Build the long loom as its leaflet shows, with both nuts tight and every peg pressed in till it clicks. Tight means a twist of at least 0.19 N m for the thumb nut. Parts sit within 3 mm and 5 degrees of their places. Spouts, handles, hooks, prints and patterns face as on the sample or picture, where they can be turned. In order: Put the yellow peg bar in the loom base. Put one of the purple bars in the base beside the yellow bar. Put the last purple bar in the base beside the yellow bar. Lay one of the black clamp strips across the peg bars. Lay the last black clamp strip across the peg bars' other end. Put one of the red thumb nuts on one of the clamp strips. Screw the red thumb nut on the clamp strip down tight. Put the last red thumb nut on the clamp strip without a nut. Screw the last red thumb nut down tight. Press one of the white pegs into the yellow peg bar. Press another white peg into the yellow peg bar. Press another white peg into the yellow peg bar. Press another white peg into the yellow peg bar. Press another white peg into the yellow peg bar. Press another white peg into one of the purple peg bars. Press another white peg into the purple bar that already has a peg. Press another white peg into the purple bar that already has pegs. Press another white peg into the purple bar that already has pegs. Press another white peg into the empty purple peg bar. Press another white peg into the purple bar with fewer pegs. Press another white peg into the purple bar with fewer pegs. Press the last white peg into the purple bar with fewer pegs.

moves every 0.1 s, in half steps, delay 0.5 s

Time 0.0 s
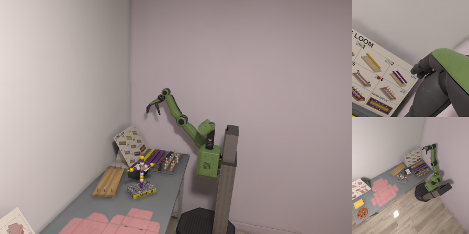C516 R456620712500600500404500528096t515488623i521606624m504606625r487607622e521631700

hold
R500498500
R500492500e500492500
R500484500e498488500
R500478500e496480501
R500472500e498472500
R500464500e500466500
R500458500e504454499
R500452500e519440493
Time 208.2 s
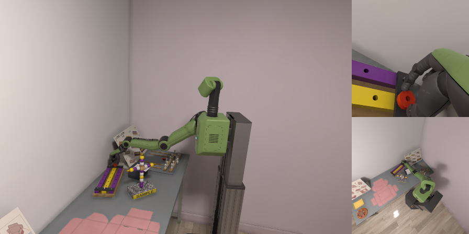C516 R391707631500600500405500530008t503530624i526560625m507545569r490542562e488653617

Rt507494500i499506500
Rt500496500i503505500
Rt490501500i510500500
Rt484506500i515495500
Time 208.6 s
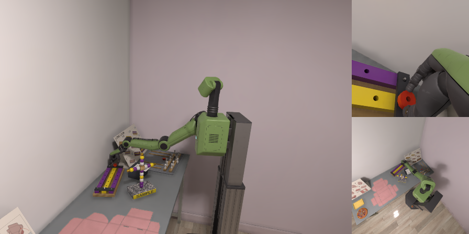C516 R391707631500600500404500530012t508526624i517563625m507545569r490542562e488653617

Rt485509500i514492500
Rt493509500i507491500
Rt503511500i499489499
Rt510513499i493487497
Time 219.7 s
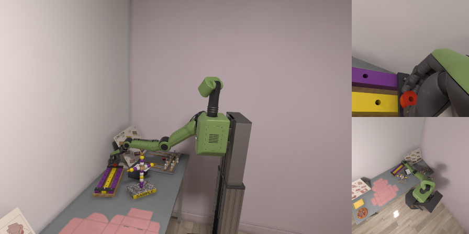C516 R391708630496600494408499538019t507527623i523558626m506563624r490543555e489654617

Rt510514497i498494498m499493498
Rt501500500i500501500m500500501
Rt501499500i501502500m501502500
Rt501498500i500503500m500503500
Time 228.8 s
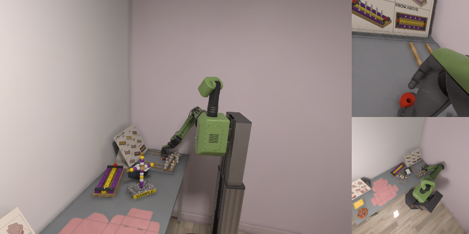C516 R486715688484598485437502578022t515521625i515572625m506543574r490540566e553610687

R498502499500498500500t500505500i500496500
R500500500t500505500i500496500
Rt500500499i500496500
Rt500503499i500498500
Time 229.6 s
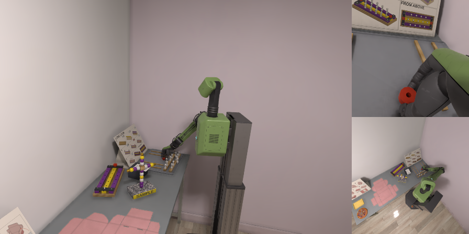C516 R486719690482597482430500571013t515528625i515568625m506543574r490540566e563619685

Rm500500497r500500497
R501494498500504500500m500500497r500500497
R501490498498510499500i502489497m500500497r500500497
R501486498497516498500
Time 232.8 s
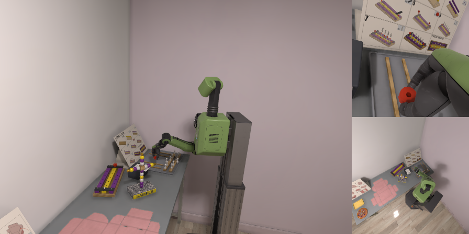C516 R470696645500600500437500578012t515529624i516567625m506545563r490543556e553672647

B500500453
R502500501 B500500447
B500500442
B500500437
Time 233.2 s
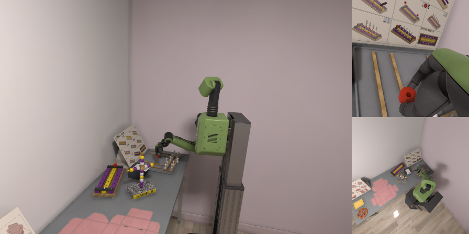C516 R477696652500600500443500582012t515529624i516567625m506545563r490543556e559672648

B500500432
B500500429
B500500426
B500500423
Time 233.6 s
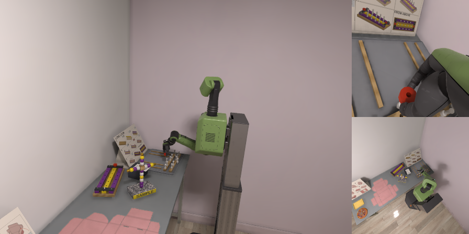C516 R492696665500600500456500590012t515529624i516567625m506545563r490543556e571672649

B500500420
R502498500 B500500419
B500500417
B500500416
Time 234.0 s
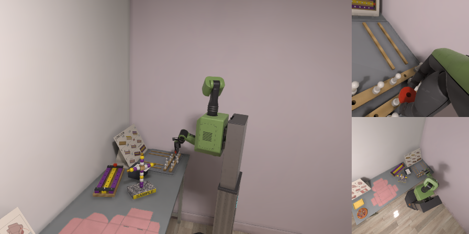C516 R516696679500600500476500597012t515529624i516567625m506545563r490543556e590672647

B500500417
B500500418
B500500418
B500500420
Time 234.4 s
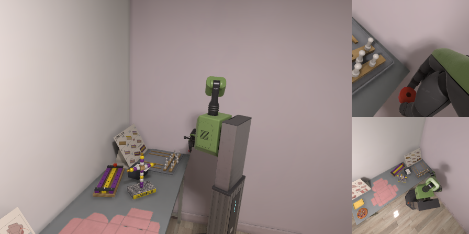C516 R547696689500600500501500600012t515529624i516567625m506545563r490543556e610672640

B500500422
B500500425
B500500429
B500500433
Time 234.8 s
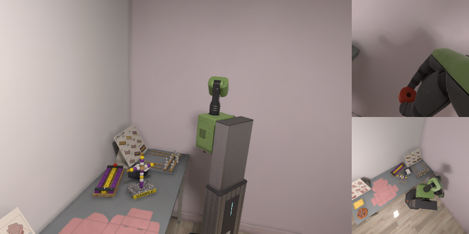C516 R581696691500600500526500597012t515529624i516567625m506545563r490543556e629672627

B500500437
B500500442
Rt503512497i501489497 B500500448
R497500500 B500500453
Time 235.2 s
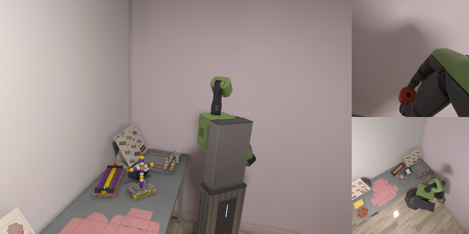C516 R611696685500600500548500588012t515529624i516567625m506545563r490543556e643672611

B500500458
B500500465
Rt500512497 B500500472
B500500478
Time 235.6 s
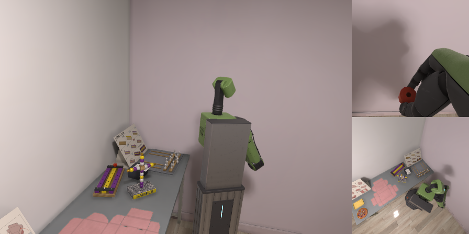C516 R634696675500600500564500577012t515529624i516567625m506545563r490543556e652672596

B500500485
R499498502 B500500492
B498500497
B493500500
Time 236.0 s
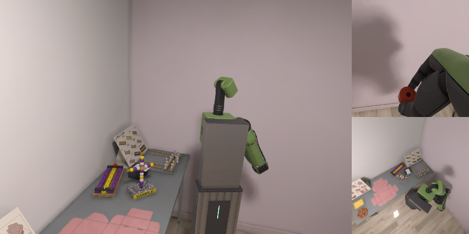C516 R647696667500600500572500569012t517529624i515567625m506545563r490543556e656672585

B486500500
B478500500
B470500500
B462500500
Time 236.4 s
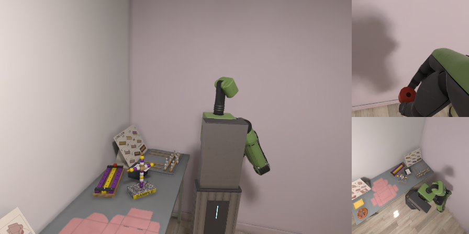C516 R651695664500600500575500566012t516529624i515567625m506545563r490543556e657672581

B456500500
B450500499
B445500499
B440500499
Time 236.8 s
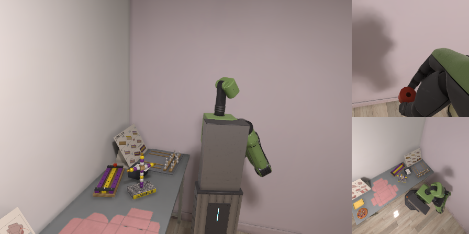C516 R651696656500600500575500566012t516529624i515567625m506545563r490543556e657672575

B437500499
Rt500511497 B433500499
B431500499
B430500499
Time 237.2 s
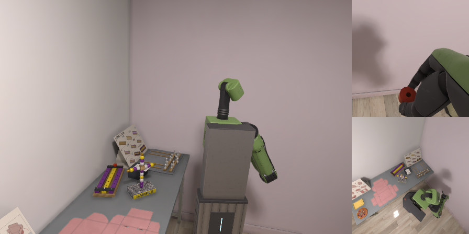C516 R652696636500600500575500566012t516529624i515567625m506545563r490543556e658672556

B430500499
B431500499
B433500499
B436500499
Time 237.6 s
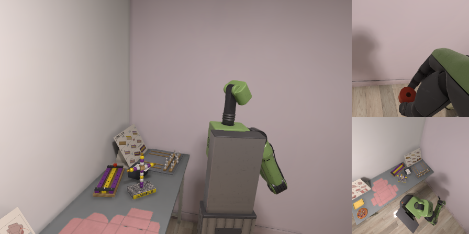C516 R654695607500600500575500566012t516529624i515567625m506545563r490543556e659672528

B439500499
B443500499
B448500499
B454500499
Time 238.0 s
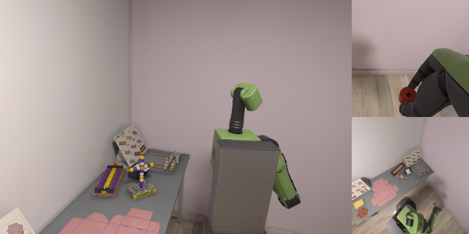C516 R655695576500600500575500566012t515529624i515567625m506545563r490543556e660672497

B460500499
B467500499
B475500500
B483500500
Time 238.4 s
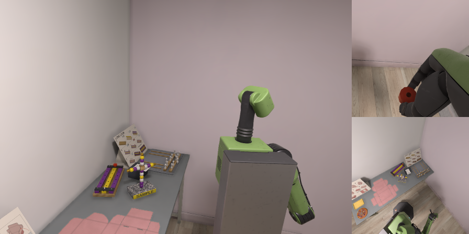C516 R657695552500600500576500565012t515529624i515567625m506545563r490543556e662672470

B491500500
B497500501
B501500505
B502500512
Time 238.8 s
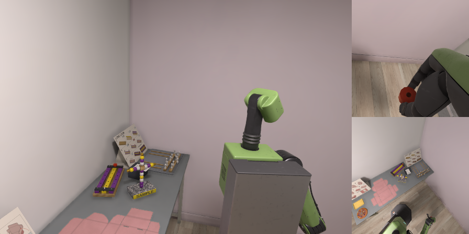C516 R658695532500600500576500565012t515529624i515567625m506545563r490543556e662672451

B502500520
B503500526
R499500502 B504500532
B505500537
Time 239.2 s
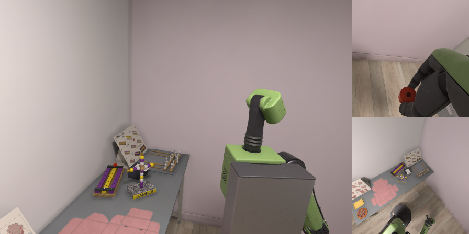C516 R657695529500600500576500565012t515529624i515567625m506545563r490543556e662672446

R499500502500498500500 B505501543
B506501549
B507501553
B508501558
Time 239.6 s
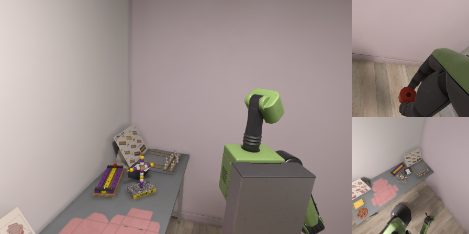C516 R651695535500600500571500570012t515529624i515567625m506545563r490543556e661672452

R499500501 B508501563
B508501567
B509501570
B509501573
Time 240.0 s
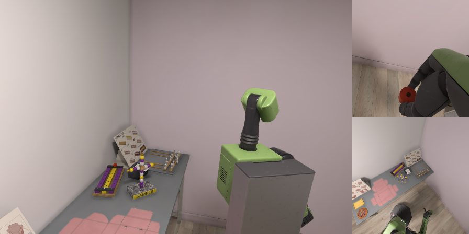C516 R635695547500600500560500580012t515529624i515567625m506545563r490543556e657672465

Rt500511497 B509501577
B510501579
B511501581
R497500499 B510501582
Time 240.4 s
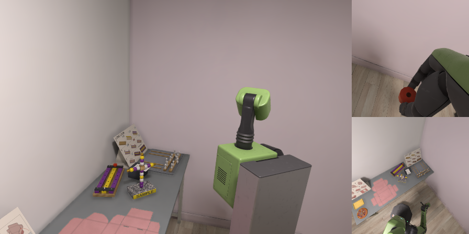C516 R609696560500600500543500590012t515529624i515567625m506545563r490543556e647672483

B510501583
B510501583
B511501583
B510501583
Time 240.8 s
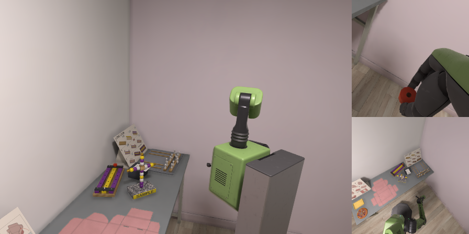C516 R576695569500600500521500598012t515529624i515567625m506545563r490543556e631672503

B510501581
B510501580
B510501578
B509501575
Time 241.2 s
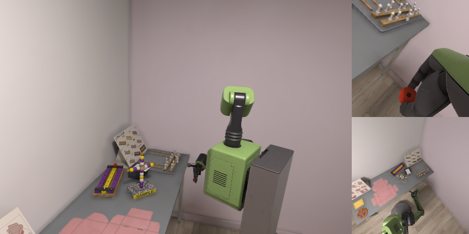C516 R539696568500600500495500600012t515529624i515567625m506545563r490543556e609672519

B509501572
B508501568
B508501564
B507501560
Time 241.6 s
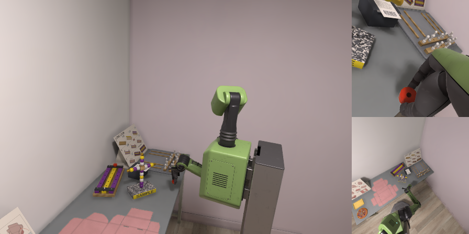C516 R504696559500600500471500596012t515529624i515567625m506545563r490543556e584672529

B507501555
B506501550
B506501544
R502500501 B505501539
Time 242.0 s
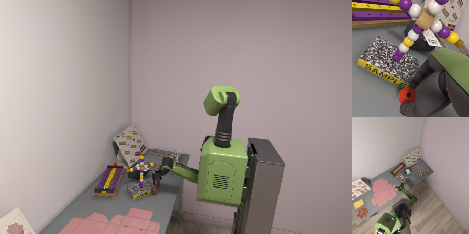C516 R476696544500600500451500587012t515529624i515567625m506545563r490543556e561672532

B504501533
B503501527
B502501521
B501501514
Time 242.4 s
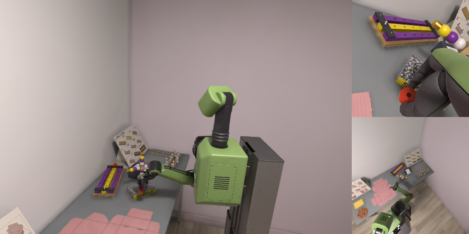C516 R458696529500600500437500578012t515529624i515567625m506545563r490543556e542672531

R502498501 B501501508
hold
hold
hold
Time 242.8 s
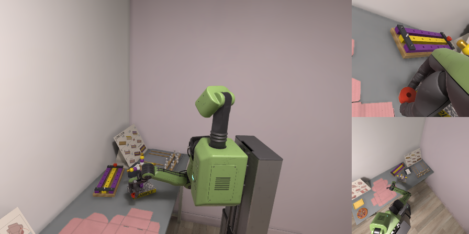C516 R448696520500600500430500571012t515529624i515567625m506545563r490543556e532672529

R486500505499502502500 B500500500
R468502513499504504500
R445506524498506506500
R426508533498510509500
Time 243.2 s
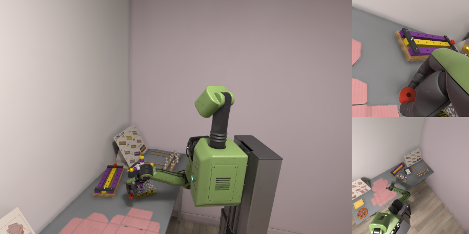C516 R446695518500600500428500570012t515529624i515567625m506545563r490543556e529672529

R410508541497512510500
R403508548496514512500
R403510558493518512500
R409512567493522512500
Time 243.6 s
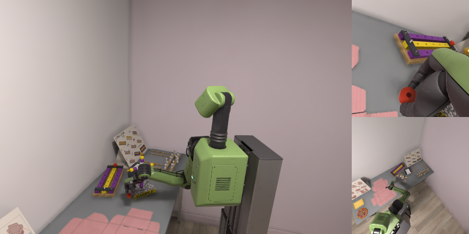C516 R442696520498600500430498571012t515529624i515567625m506545563r490543556e527672529

R417514575493524512500
R425516584493528512500
R434514583491528513500
R443512574492524511500
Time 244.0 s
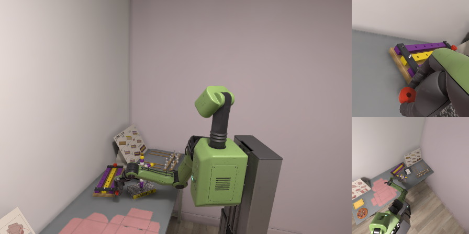C516 R421698529490599497438496578012t515529624i515567625m506545563r490543556e514671527

R460508555493518510500
R475504537495512506500
R490502520
R500500507500502503500
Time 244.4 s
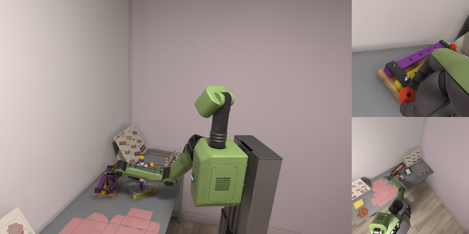C516 R403702545481598494454497589012t514529624i515567625m506545563r490543556e500666526

hold
hold
R500498500
hold
